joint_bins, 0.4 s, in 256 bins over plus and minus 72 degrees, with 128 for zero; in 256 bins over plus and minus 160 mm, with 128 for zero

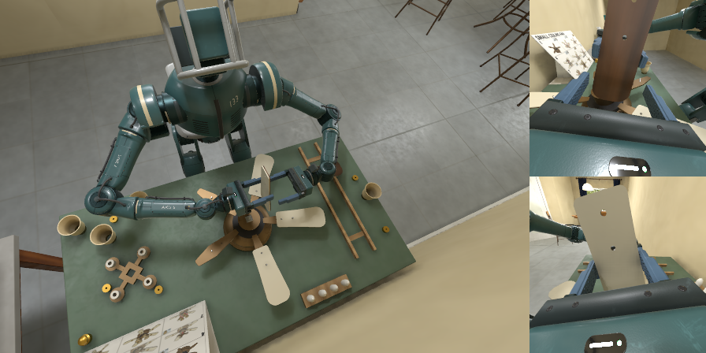R joints 77 39 -87 109 -6 21 -111, 416 73 251, -1 100 0, 97 1 25, 70. L joints 37 58 -41 107 146 -55 88, 421 116 213, 0 -100 -6, -97 1 -25, 94. Torso joints 325. Base. Camera 681 -127 1024, -36 25 -90, 37 92 11

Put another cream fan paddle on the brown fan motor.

137 133 122 130 126 132 135 140 135 156 123 130 108 108 145 222 128 128 128 128
